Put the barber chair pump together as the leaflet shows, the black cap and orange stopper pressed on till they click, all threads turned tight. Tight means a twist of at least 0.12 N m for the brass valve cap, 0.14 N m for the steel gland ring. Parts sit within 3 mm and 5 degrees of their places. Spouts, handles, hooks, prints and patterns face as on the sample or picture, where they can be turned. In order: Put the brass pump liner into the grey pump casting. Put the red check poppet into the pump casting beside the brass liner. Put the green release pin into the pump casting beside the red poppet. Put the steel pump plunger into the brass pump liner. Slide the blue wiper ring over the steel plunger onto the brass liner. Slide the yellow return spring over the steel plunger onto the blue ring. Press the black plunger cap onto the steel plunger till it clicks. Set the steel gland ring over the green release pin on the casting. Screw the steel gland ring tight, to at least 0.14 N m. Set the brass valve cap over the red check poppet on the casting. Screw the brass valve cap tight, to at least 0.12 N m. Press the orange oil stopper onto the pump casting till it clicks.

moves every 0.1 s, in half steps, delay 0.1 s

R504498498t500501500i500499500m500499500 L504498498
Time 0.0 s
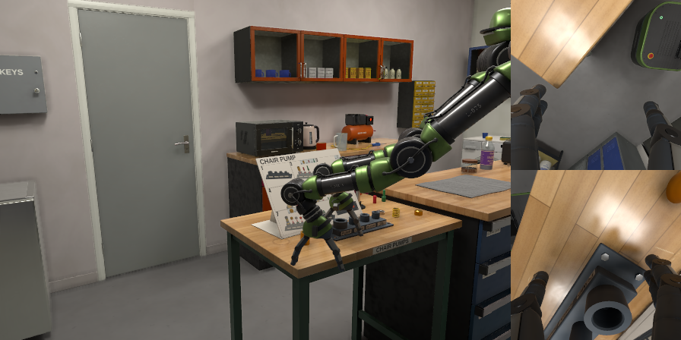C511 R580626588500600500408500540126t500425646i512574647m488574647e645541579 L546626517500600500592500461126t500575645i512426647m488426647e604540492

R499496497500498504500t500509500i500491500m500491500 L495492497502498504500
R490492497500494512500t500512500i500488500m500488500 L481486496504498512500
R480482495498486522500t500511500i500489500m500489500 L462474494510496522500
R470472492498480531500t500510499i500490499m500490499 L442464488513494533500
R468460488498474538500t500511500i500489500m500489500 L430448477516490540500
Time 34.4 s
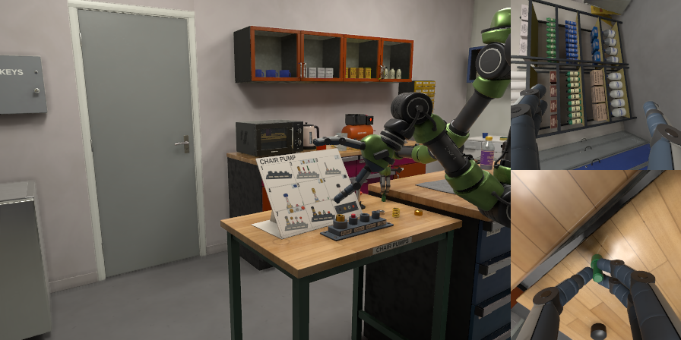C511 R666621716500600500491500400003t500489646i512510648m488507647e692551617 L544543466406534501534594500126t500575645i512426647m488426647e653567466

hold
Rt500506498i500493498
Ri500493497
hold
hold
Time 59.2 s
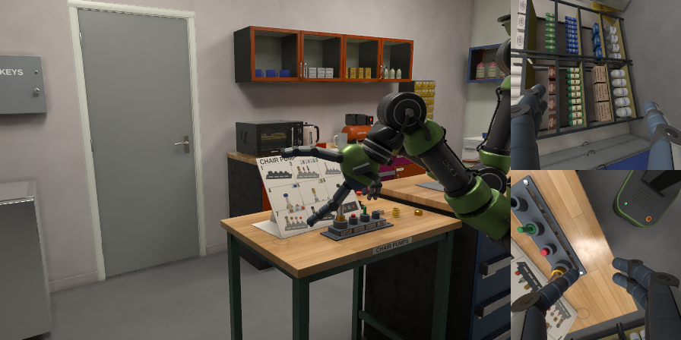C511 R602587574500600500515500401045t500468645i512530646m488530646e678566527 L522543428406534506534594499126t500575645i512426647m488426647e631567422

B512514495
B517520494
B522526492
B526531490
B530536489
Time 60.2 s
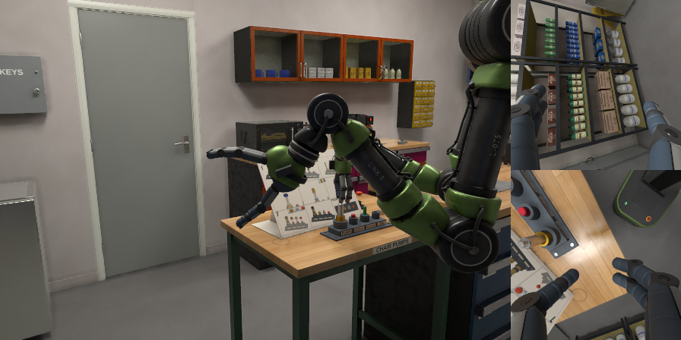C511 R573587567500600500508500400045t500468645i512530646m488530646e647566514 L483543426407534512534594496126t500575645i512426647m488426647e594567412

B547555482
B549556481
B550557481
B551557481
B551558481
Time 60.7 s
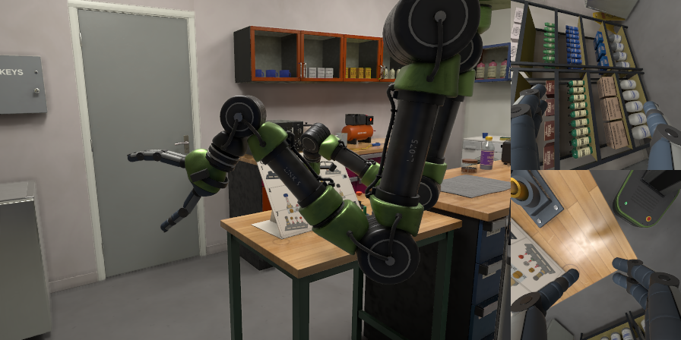C511 R544587559500600500502500400045t500468645i512530646m488530646e616566502 L445543424408534518534594494126t500575645i512426647m488426647e556567405

B550557481
B549556482
B547554482
B545552483
B542548484
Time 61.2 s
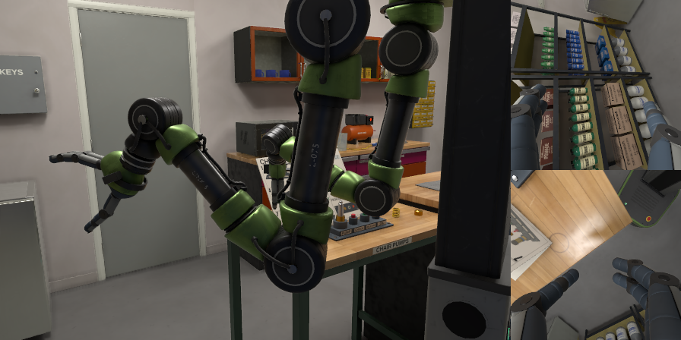C511 R515587554500600500495500400045t500468645i512530646m488530646e583566493 L407543426409534524533594492126t500575645i512426647m488426647e517567399

B540545485
B536542486
B533538487
B528533489
B524528491
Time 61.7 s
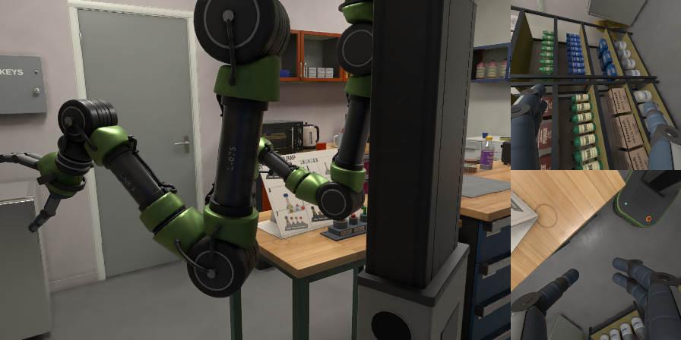C511 R493587552500600500490500400045t500468645i512530646m488530646e557566487 L379543430411534529533594490126t500575645i512426647m488426647e486567397

B520523493
B515517494
B510512496
B505506498
B503502499
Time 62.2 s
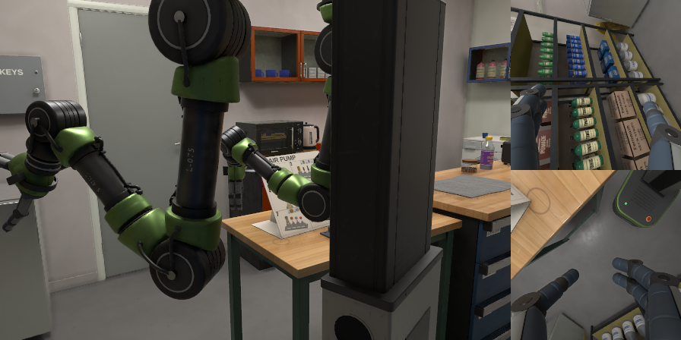C511 R484587551500600500488500401045t500468645i512530646m488530646e544566484 L366543432411534531533594489126t500575645i512426647m488426647e471567396

B504501498
B507502496
B511503494
B515504491
B520506489
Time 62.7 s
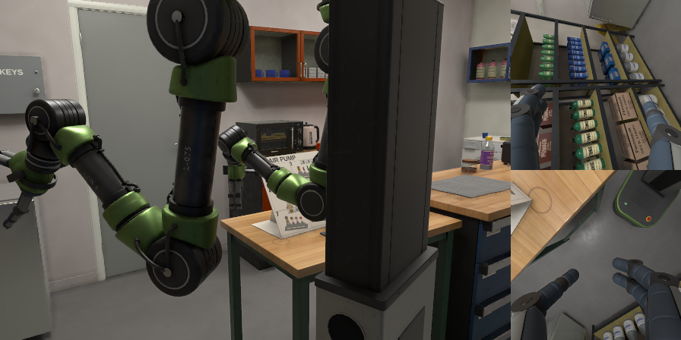C511 R483587553500600500487500401045t500468645i512530646m488530646e542566485 L365543435411534532532594489126t500575645i512426647m488426647e468567398

B524507487
B527507486
B530507483
B534508481
B537509479
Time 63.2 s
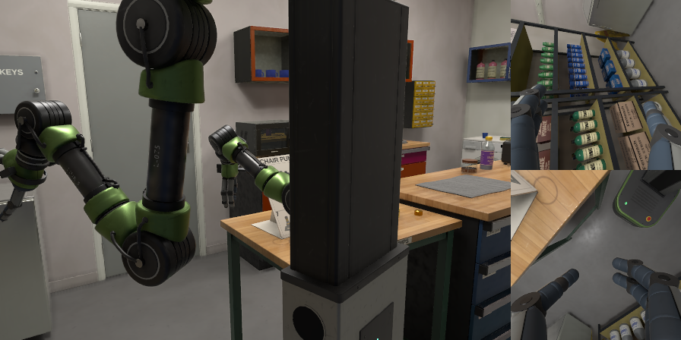C511 R477587562500600500482500402045t500468645i512530646m488530646e533566491 L353543451413534537532594487126t500575645i512426647m488426647e455567407

B540510478
B543511476
B547512475
B549513473
B552513472
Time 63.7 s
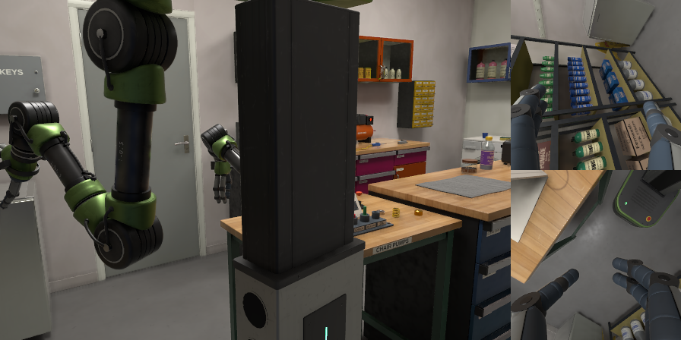C511 R470587577500600500473500404045t500468645i512530646m488530646e520566501 L336543476417534544530594485126t500575645i512426647m488426647e435567424

B554513470
B557513469
B559514467
B561515466
B562515466
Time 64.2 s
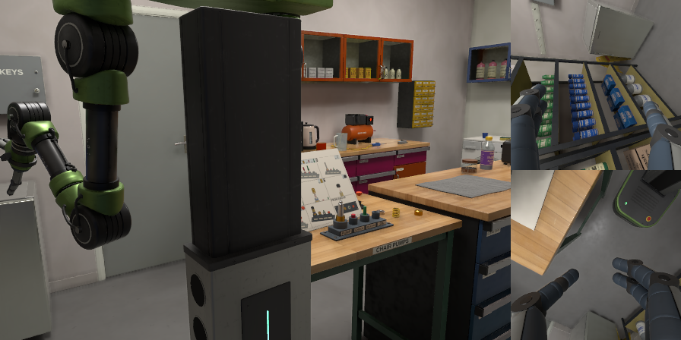C511 R462587598500600500463500407045t500468645i512530646m488530646e504566517 L318543513422534553529594481126t500575645i512426647m488426647e411567449

B563515465
B565515464
B566516464
B567516464
B567516463
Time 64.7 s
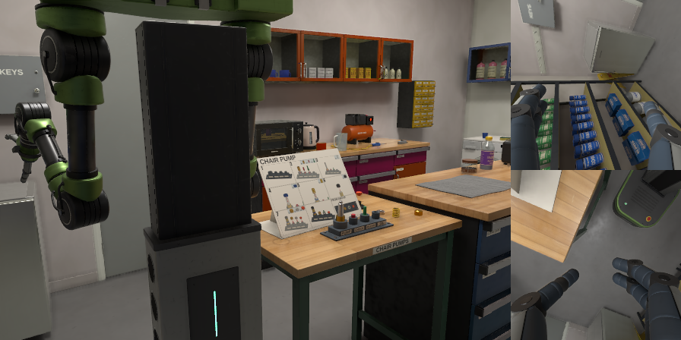C511 R455587623500600500451500413045t500468645i512530646m488530646e487566537 L302543556429534562526594478126t500575645i512426647m488426647e387567481

B567516462
B567516463
B568516463
B567516463
B566516463
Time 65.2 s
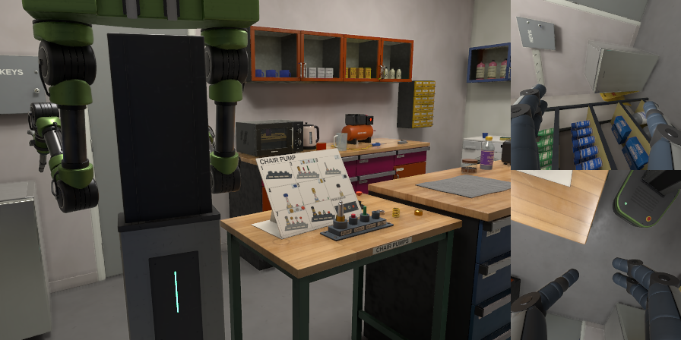C511 R452587650500600500440500420045t500468645i512530646m488530646e472566560 L291543604438534571523594475126t500575645i512426647m488426647e366567518

B565516464
B565515465
B564515465
B562515466
B560515467
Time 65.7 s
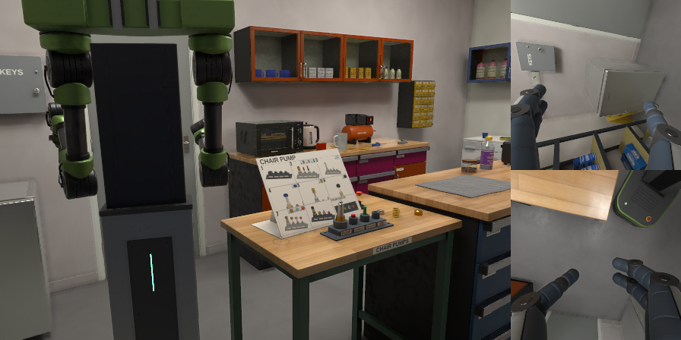C511 R453587675500600500430500428045t500468645i512530646m488530646e461566584 L287543651448534578519594472126t500575645i512426647m488426647e350567556

B558514468
B556513469
B553513470
B550513472
B548512474
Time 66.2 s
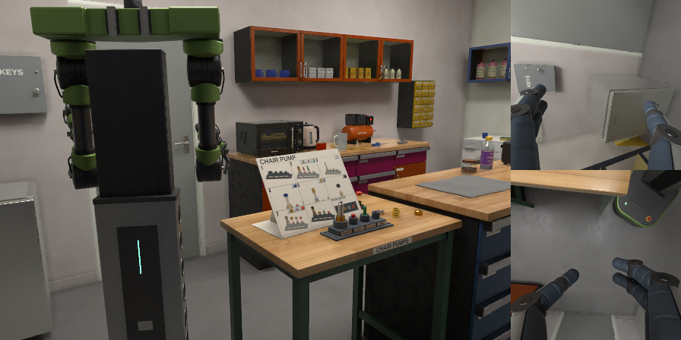C511 R456587698500600500423500436045t500468645i512530646m488530646e454566606 L289543692457534583516594470126t500575645i512426647m488426647e340567591

B546511475
B543510476
B539510478
B535509481
B532509482
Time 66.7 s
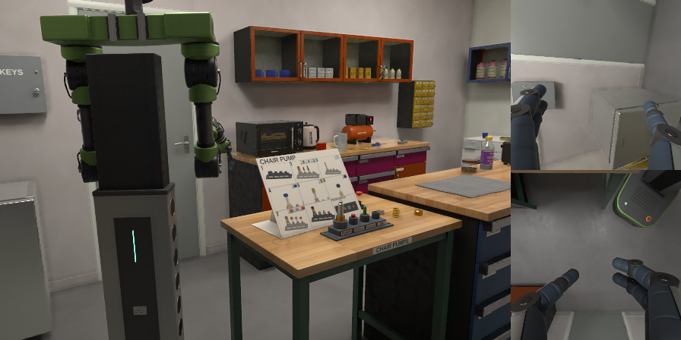C511 R460587715500600500418500443045t500468645i512530646m488530646e450566624 L293543723464534587514594469126t500575645i512426647m488426647e336567619

B529508484
B526507486
B522505488
B518504490
B514504492
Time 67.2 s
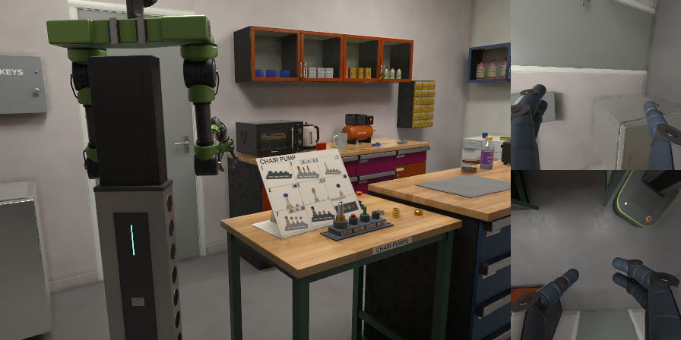C511 R463587724500600500415500447045t500468645i512530646m488530646e448566635 L297543741469534589512594468126t500575645i512426647m488426647e334567637

B510503495
R501498494 B506502497
hold
hold
hold
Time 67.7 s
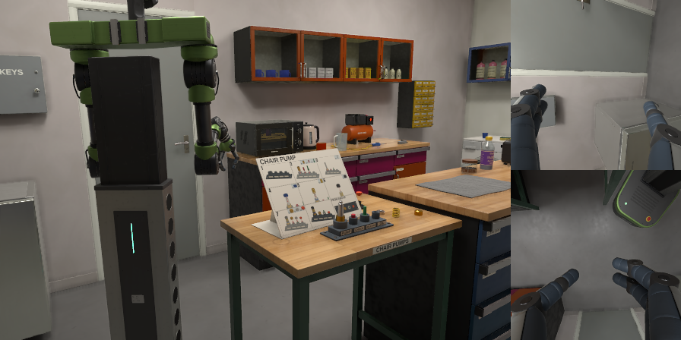C511 R464587727500600500414500449045t500468645i512530646m488530646e448566639 L298543746470534589511594468126t500575645i512426647m488426647e333567643

hold
hold
hold
hold
hold
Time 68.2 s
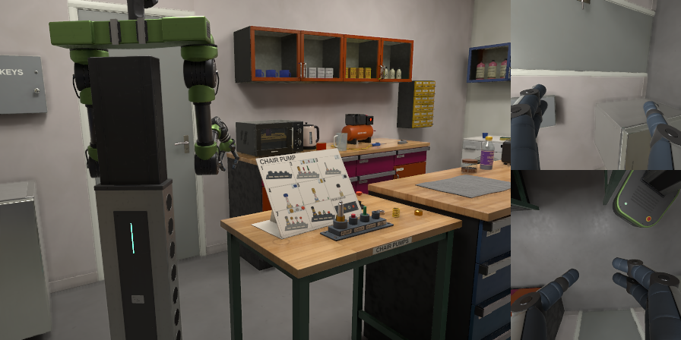C511 R464587727500600500414500449045t500468645i512530646m488530646e448566639 L298543746470534589511594468126t500575645i512426647m488426647e333567643

hold
R519504492500506500500
R541512489500512500500
R574522482500524500500
R600530479500532500500
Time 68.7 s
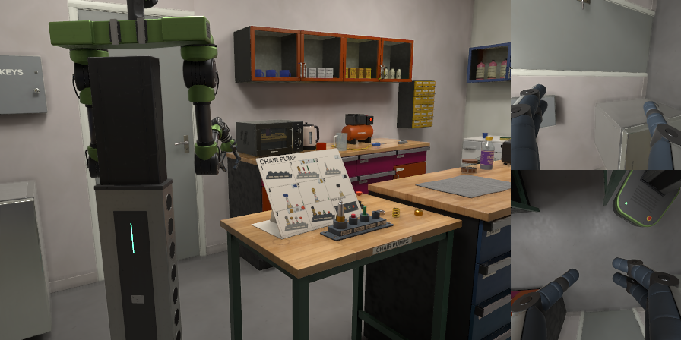C511 R467588726500600500413500451045t500468645i512530646m488530646e448566639 L298543746470534589511594468126t500575645i512426647m488426647e333567643

R620536472500538500500
R633540469500540500500
R639542467502542499500
R642542467502542499500
R642542467502542499500
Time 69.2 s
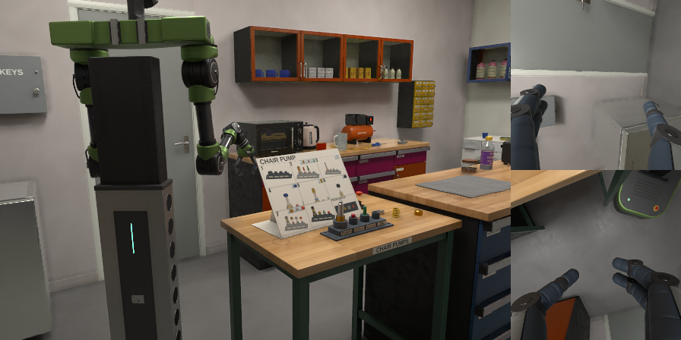C511 R490595722499600500403499475045t500468645i512530646m488530646e451566638 L298543746470534589511594468126t500575645i512426647m488426647e333567643

R642544467499542498500
R642544467499540498500
R642542467500540497500
R642542467500538497500
R642542467502536499500
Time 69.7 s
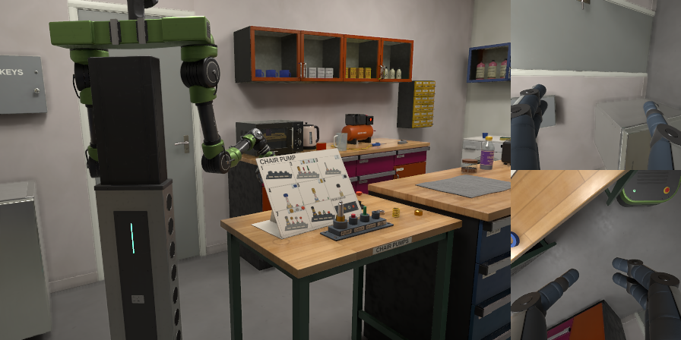C511 R518604716499600500400499502045t500468645i512530646m488530646e458565642 L298543746470534589511594468126t500575645i512426647m488426647e333567643

R642542467502534499500
R640542468502534499500
R640544468499532498500
R638544468499532498500
R633546469499528498500
